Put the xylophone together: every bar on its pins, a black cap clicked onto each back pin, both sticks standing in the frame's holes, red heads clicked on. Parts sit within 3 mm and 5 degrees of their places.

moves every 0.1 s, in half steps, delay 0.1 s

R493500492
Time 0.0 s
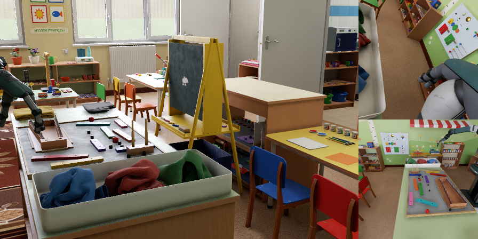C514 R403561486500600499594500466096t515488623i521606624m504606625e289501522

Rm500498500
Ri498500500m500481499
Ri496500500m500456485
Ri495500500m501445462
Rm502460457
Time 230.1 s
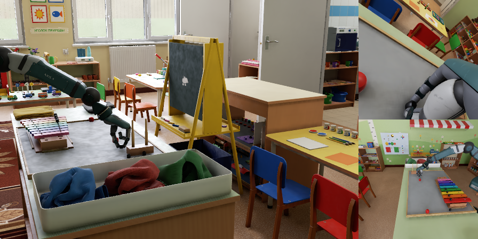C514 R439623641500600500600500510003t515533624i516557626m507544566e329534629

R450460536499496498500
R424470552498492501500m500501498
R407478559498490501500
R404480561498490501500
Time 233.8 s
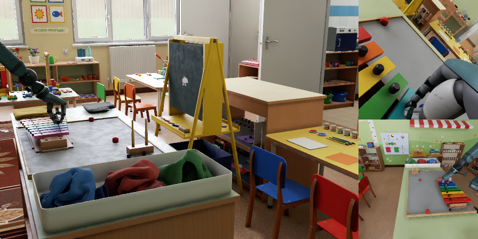C514 R362609684501600500586499551003t516533624i516558626m507545563e280497636

R487502517
hold
hold
hold
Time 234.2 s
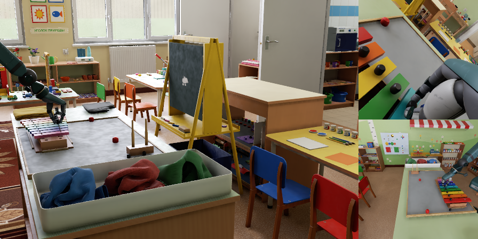C514 R362609684501600500586499551003t515534624i516558626m507545563e280497636

R489502513t501505499i501495499
Rt500501500i500499500
Rt500498500i500502500
R489500516t501496500i500503499
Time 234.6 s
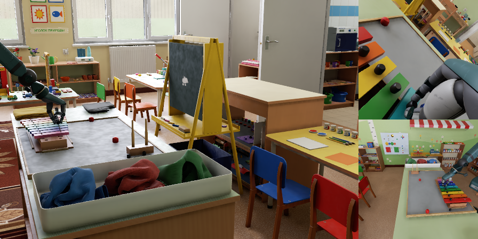C514 R362609684501600500586499551005t515533624i515560626m507545563e280497636

R490488515t500493500i499508499m500500502
R490474515i499508499m500499505
R490472515t500498500i500504500m500497506
R490478515m499499506
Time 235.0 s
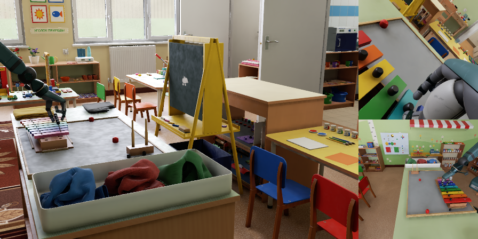C514 R362605684501600500586499551014t515527624i515568625m507543567e277496635

hold
Rm500501504
R490500515t500499501m500500502
Rm500500502
R492496514m500500502
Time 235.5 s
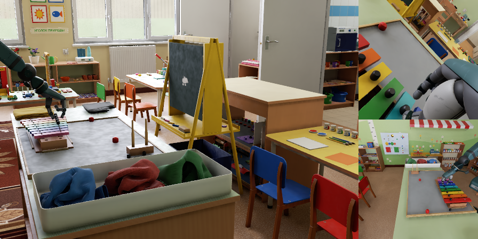C514 R362604684501600500586500551013t515527624i516567625m506543572e276496634

R498474508498504501500
R511452498498506501500
R538456478499514498500
R563478456499520498500
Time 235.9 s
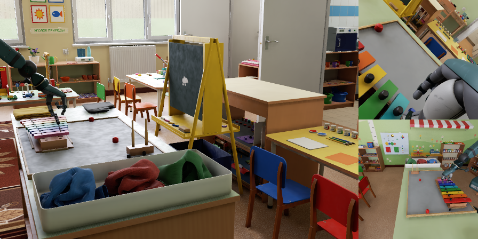C514 R364597682500600500587500548014t515526625i516567625m506543574e274495632

R577492446498524501500
R581496441497524499500
R581496441499522498500
R583496440499520498500
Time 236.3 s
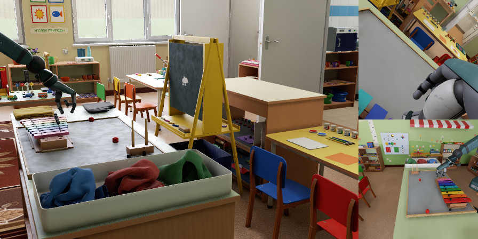C514 R381595669500600500594500534014t515526625i516567625m506543574e283497632

R582496438499520498500
R584496437499520498500
R584496437499518498500
R584496437499518498500
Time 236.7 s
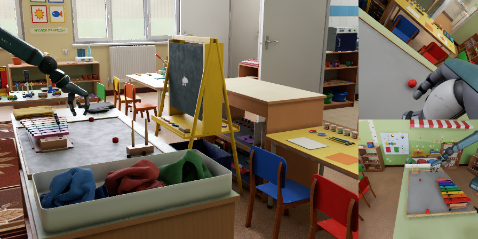C514 R399594654500600500598500521014t515526625i516567625m506543574e294502630

R584496437499516498500
R584496437499516498500
R584496437499516498500
R584496437499514498500
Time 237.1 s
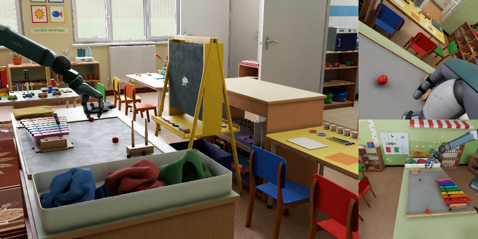C514 R417593640500600500599500510014t515526625i516567625m506543574e306509627

R584496437499514498500
R584498437499512498500
R584506437499512498500
R581518441499512498500
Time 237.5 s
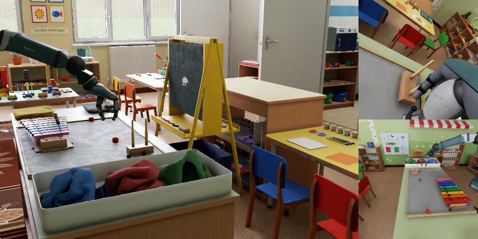C514 R434592626499600500600501501014t515526625i516567625m506543574e319520622

R573540446499510498500
R562562455499508498500
R536584474
R512596493
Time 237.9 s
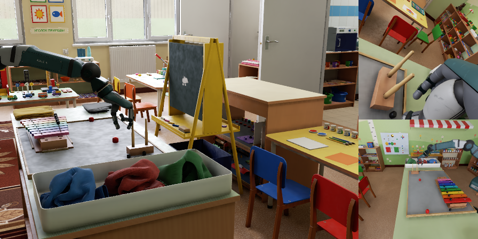C514 R449601614499600500600501495014t515526625i516567625m506543574e331538618

R499584505
R498562508
R496534509
hold
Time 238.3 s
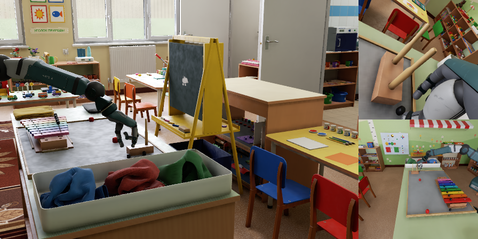C514 R450617613499600500600501494014t515526625i516567625m506543574e333542618

hold
hold
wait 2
R499500505
R500500504
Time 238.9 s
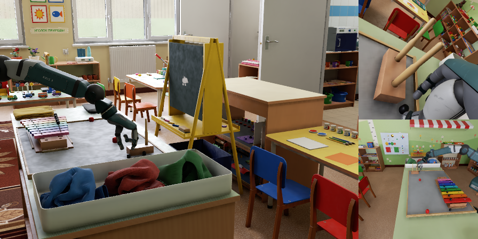C514 R450617613500600500600500494014t515526625i516567625m506543574e333542618

R500500504500502500500
hold
hold
R498516508t500499500i499501500
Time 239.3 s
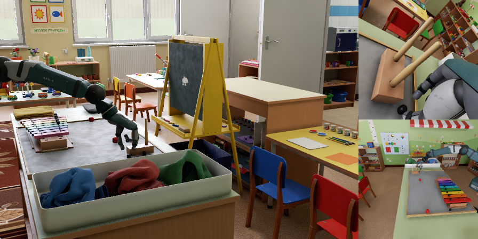C514 R450617612500600500600500494014t515526625i516567625m506543574e334543618

R498534508
R498540508
R498534508
R495520507
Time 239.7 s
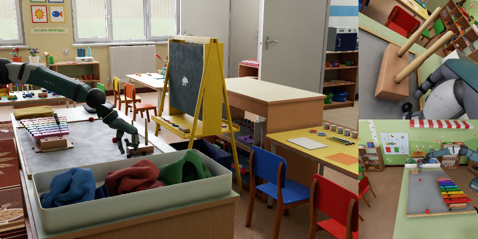C514 R451623612500600500600500494015t515526625i515568625m506543574e335546618

R495508507
hold
R498500508
hold
Rt500507500i500494500
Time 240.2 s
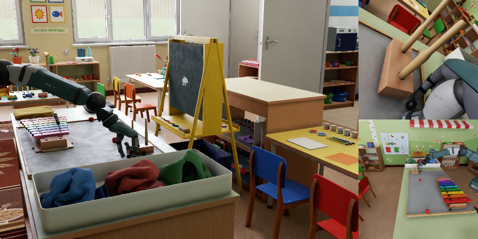C514 R451625612500600500600500494015t515526625i515568625m506543574e335546618

hold
Rt500506500i501494500
Rt500506500i501494500
Rt500506500i501494500
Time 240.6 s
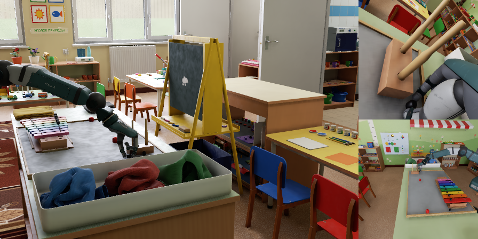C514 R451624612500600500600500494004t515533625i516561626m506543574e335546618

Rt500504500i500496500
Rt501504498i501495498
Rt501508497i501491497m500500497
Rt501510496i501490496
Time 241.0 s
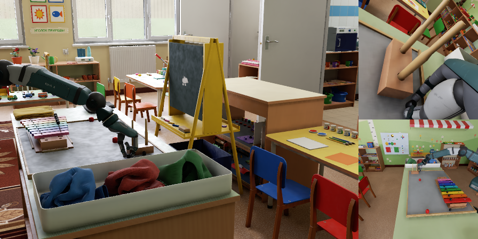C514 R451625612500600500600500494002t515534625i516559626m506543573e335546618

Rt501511497i501490497m500500497
Rm500500497
Rm500500497
Rm500500497
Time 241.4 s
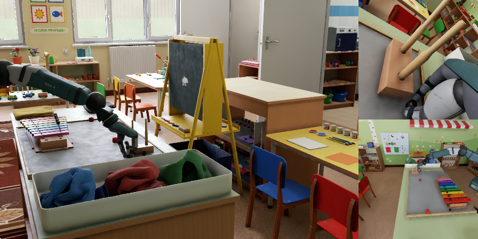C514 R451625612500600500600500494002t515534625i516559626m507544569e335546618

R496496509
R496470509m500500497
R496438509
R496408509
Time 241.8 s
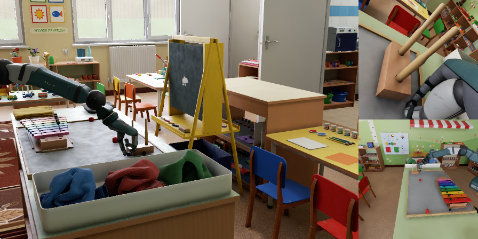C514 R451619612500600500600500494002t515535625i516559626m507544566e334543618

R491396512m500500497
R470400527498498501500
R444416547498494501500
R422444564497492499500m500501499
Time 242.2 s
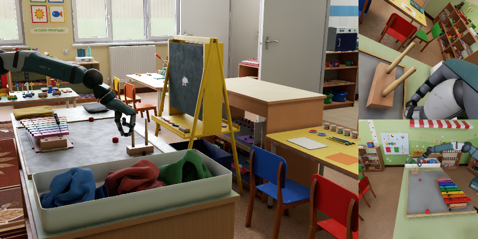C514 R446599616500600500600500496002t515535625i516559626m507544563e327531619

R411470573500492500500
R404492577498490501500
R403504580498490501500
R404508582498488501500
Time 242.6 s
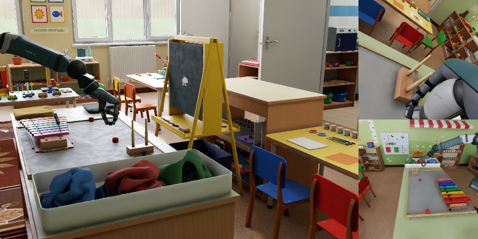C514 R427596629501600500600499503002t515535625i516559626m507545563e312514624

R404510582499488503500
R401510581499488503500
R402510583498486501500
R403510584498486501500
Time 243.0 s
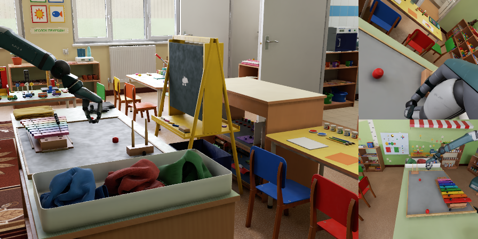C514 R408597642500600500599500513002t515535625i516559626m507545563e299504628

R403510584498486501500
R402512585498484501500
R400510586498482501500
R400510586498482501500
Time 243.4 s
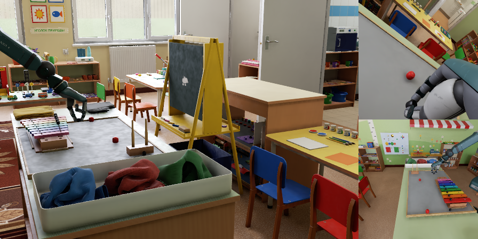C514 R389599656500600500597500525002t515535625i516559626m507545563e287499630

R400510586498482501500
R402512585498480501500
R407514582500480500500
R427522566500486500500
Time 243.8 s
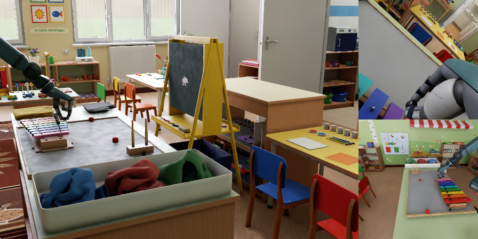C514 R371602669500600499592500538002t515535625i516559626m507545563e277496631

R454528548500492500500
R477522532
hold
R490502518
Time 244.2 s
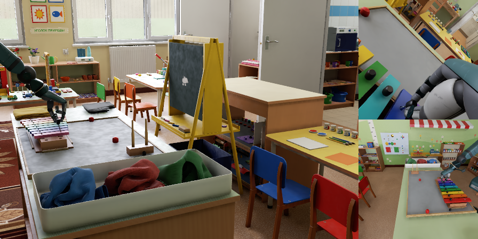C514 R366605674500600500591500542002t515535625i516559626m507545563e277496632

hold
hold
R491504517499500498500
R490510518500500496500
R490514515
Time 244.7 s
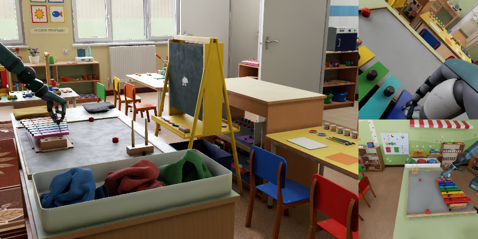C514 R365606674501600500591499542002t515535625i516559626m507545563e277496632

R490516515499500498500
R492516514
R490514515
R492508514
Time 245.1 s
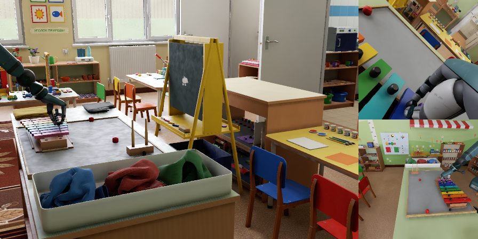C514 R365609674502600500590498543002t515535625i516560626m507545563e279496633

hold
hold
hold
hold
R490502515
